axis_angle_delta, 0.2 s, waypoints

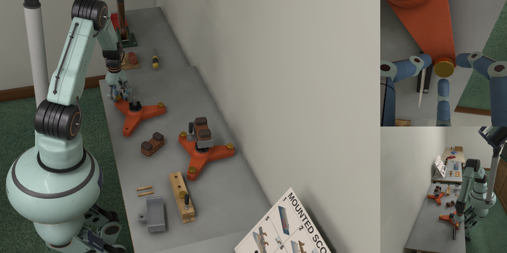R 212 450 62, 0 1 -100, -95 31 0, 38, tips 0 -27 146, 24 13 146, -24 14 146. Base. Camera 97 -1091 1237, 21 71 -67, 96 -28 1

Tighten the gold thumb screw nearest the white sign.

rotation: 0.00 -0.01 1.00 29.8; gripper: 3.9; thumb: 0.0 0.0 0.0; index: 0.0 -0.1 0.0; middle: 0.0 0.0 0.0
